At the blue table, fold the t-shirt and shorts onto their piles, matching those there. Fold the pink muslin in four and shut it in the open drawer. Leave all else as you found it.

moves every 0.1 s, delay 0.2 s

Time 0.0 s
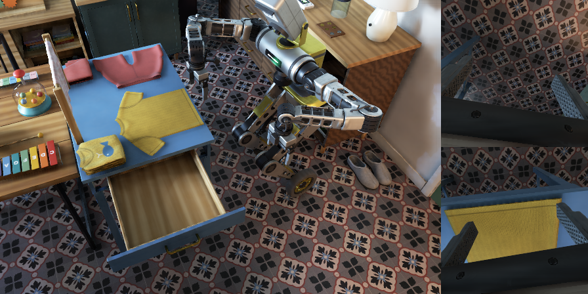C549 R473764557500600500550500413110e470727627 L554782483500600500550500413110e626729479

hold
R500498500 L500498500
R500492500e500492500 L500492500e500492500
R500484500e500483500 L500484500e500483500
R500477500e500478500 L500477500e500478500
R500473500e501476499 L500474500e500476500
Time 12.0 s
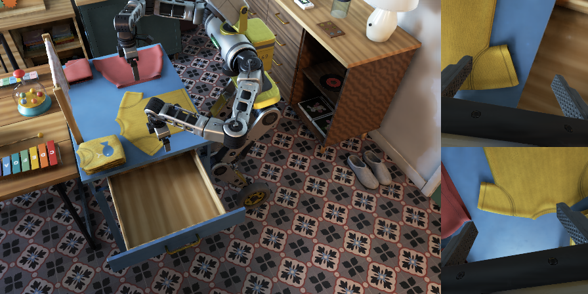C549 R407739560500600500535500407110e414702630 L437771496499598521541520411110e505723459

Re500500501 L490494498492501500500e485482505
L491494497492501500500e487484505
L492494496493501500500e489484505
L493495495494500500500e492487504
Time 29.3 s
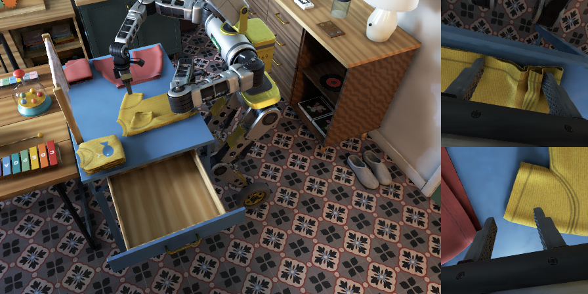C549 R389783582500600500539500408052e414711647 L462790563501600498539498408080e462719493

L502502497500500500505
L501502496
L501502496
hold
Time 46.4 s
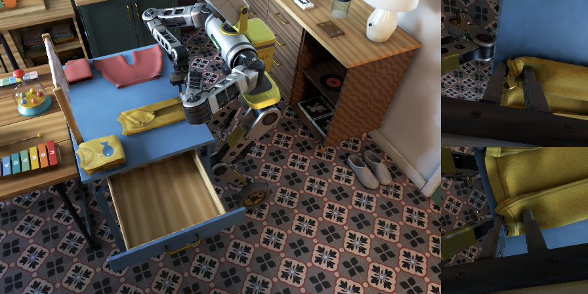C549 R456790574506596472408495461025e417734652 L465790551489598514408495461025e476714475

R497502499500500500496 L497502499500500499495
R496502499 L496502498
R497502499501501500492 L497502498500500500492
R495502498501501500492 L495502498500500500492
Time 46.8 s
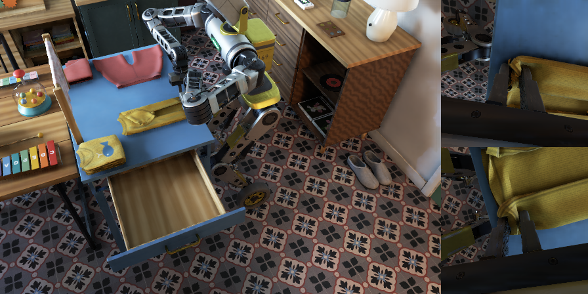C549 R455790573506596472408494461016e417733652 L464790551489598514408495461016e477714474

R495502498 L495502498
R495502499 L496502498
hold
hold
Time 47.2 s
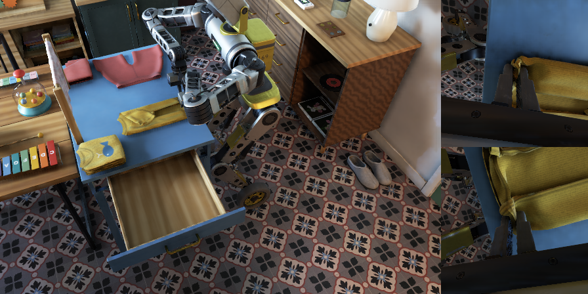C549 R453790573506596473408495462008e417733652 L463790550489598514408495461007e477713474

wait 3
R497497499500500499500 L497497498500499499500e500493501
R495491498501500498500 L494491497e502489499
R494487497501500498495 L493487497501500498495
R493486497 L493486497501501498500
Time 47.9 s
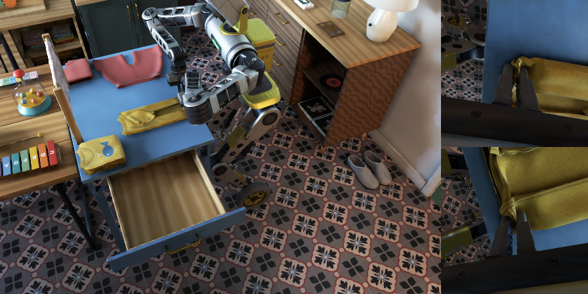C549 R452789573507596473408496462007e416732652 L462789550490598514408496461006e477711474

R492485497501499498500 L493485497501501498500
R491484497 L492484496501500498500
R491484496501500498500 L491484496501500498500
R490484495501500497500 L489484495501500498500
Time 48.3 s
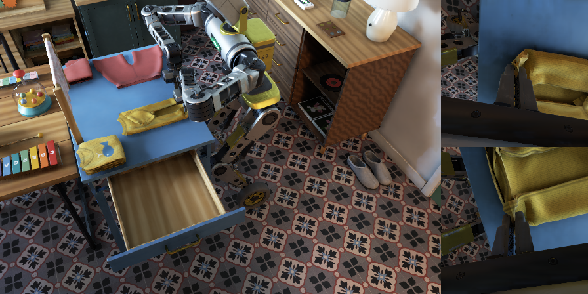C549 R449782571510596474408499461005e416728652 L459782548493598516408499461004e480707472

R489483495501500497500 L488483495501500498500
R488483494501500498500 L488483494501500498500
R486484494501499498500 L487484494501500497500
R485484493501499497500e498488497 L485484494501501497500
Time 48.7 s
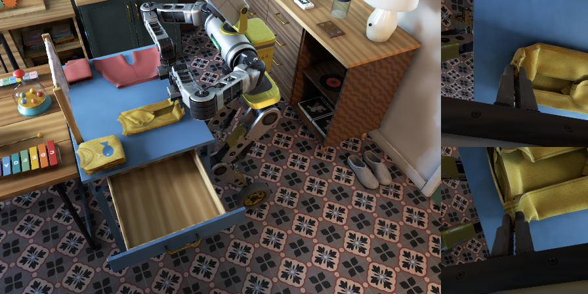C549 R444775569513596475408502461005e415724651 L454775546496598517408503461004e482704471

R484485493501500497500e498489495 L484485493501501498500e501493501
R483486493501500498500 L483485493501500498500
R483487492501499498500 L482487492501500497500
R481489492502499497500 L482489492501500497500
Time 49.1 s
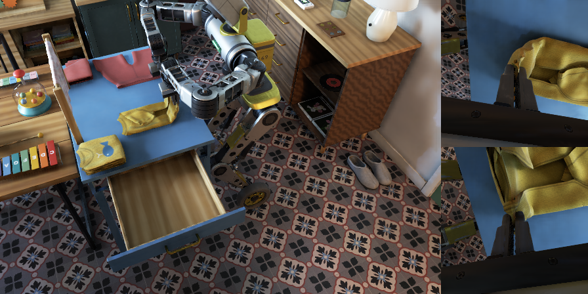C549 R437767566517596477408507460005e414719649 L447767543500598519408507462004e483701471

R480489491501500497500 L481490491501500497500
R480491491501500497500 L480491491501500497500
R480494491501500497500 L480494491501500497500
R480495491501500497500 L479496491501500498500
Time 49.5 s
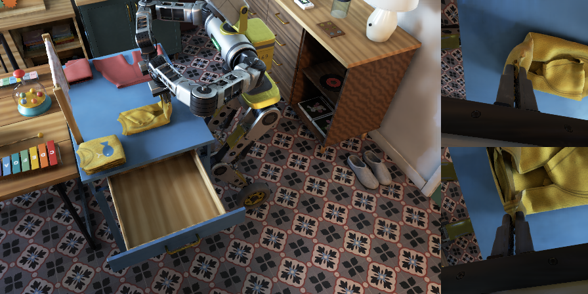C549 R429762563521595479409511460005e413718645 L439762540504598521408512462004e481702473

R480497491501499498500 L479497491501501498500
R479499491501499498500 L480498491501501497500
R480501491502500497500 L480501491501500497500e490503508
R480503491502500497500 L480503491501500497500e491502508
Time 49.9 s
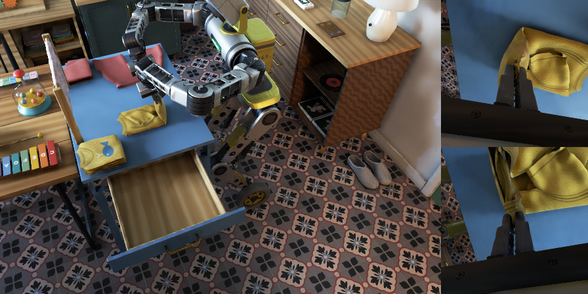C549 R420760559525595481410516459005e413718640 L429760536509597522408517464004e477703475

R481506492501500498500 L480505491501500497500e490504509
R483506493501500498500 L482506492501500498500
R489504496 L490504495501500499500
hold
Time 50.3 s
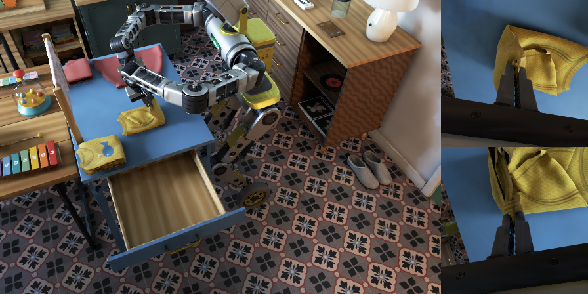C549 R411762555530594483411521460005e413719633 L421762532513596524409522464004e473705479

hold
hold
R500500500500500499500 L499500500
R500500499
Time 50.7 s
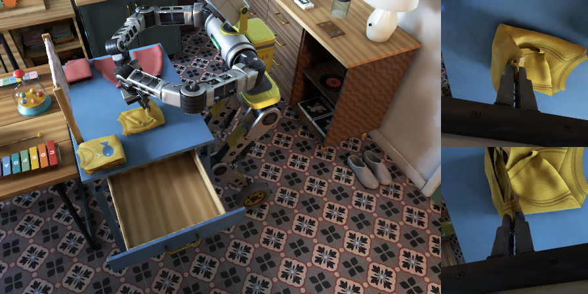C549 R409763554530594483411521460005e413719632 L419763531514596525409522464004e473706479

R497502498 L497502499500500499500
R493504497500499499500 L493504497
R490505496 L490505495500500499500
R488506495501500499500 L488506495500500499500
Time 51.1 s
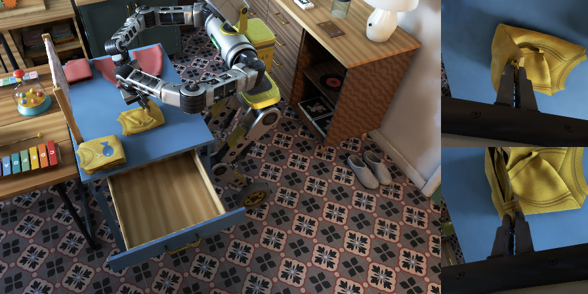C549 R409763554531594483411522459005e413719632 L418763531514596525410523464004e472706480

R487508494501500499500 L487508494501500499500
R486509494501500499500 L487509494501500499500
R486510494 L486510494500500499500
R486511494500500499500 L485511494500501499500
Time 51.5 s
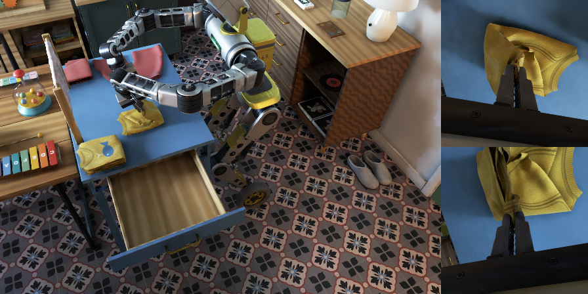C549 R403766551533593484412524459005e413721625 L413766528516595526410525464004e468709484

R486512494500500499500 L486512493
R487513494501500499500 L487513494501500499500
R488513494501500499500 L487513495
R488512495 L488513495500500499500
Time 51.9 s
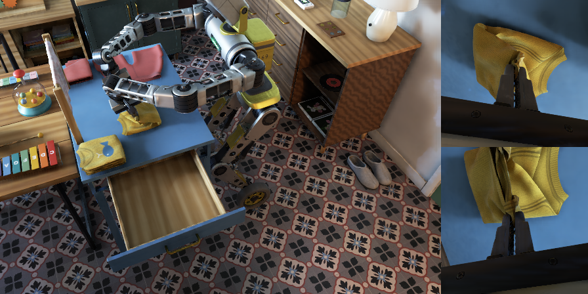C549 R396771549535593485413526459005e415723618 L406771526518595526410526465004e464713489

R489512496500500499500 L490511495500500498500
R491512496 L492511496
R493510497501500499500 L493510497
R494508498 L495508498500500499500
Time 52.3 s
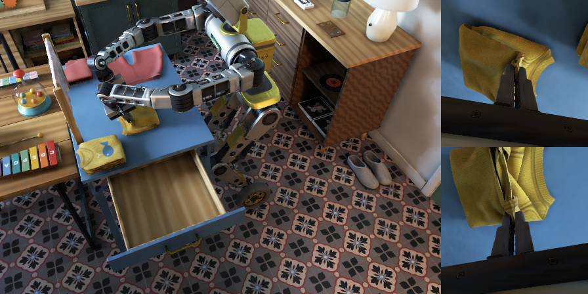C549 R391777547536592485413528459005e417725610 L401777523520594527411529465004e460718495

L497505498
hold
R500500500 L500500500
hold
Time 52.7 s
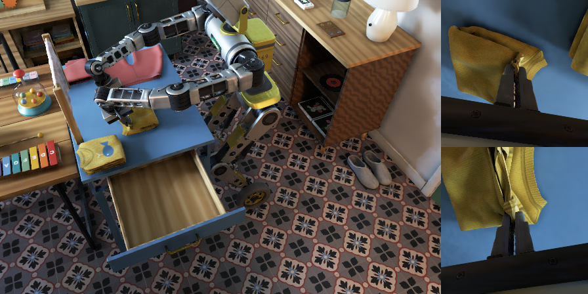C549 R389780546537592486413529459005e418725606 L399780523521594527411530465004e459719498

hold
R500503500 L500503499
R499505499500499499514 L500506498500500500514
R498503499 L499504498
R498499498500500500504 L497500498500500500514
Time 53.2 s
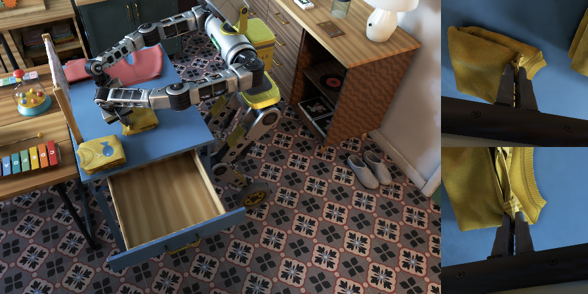C549 R389781546537592486413529459010e419726604 L399780522521594527411529465004e459720498

R495497498499501502500 L494497498500500502500
R493497497499501504505 L492497497499500503505
R491497497499500504500 L492497496498500504500
R491497496498500505503 L492497497498500505503
